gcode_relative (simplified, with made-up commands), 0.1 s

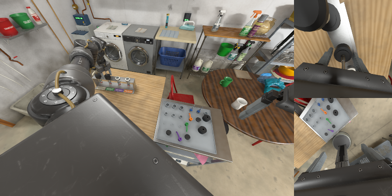R 367 -123 1359, 0 0 -100, 0 -100 0, 110. L 388 785 1001, 0 0 -100, 100 0 0, 61. Base. Head 42 53. Camera 105 50 1592, 45 40 -80, 66 -75 0

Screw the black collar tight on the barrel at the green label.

T2 G91 G1 X-0.2 Y0.7 Z-0.4 A0.0 B-0.1 C11.9 S61.5
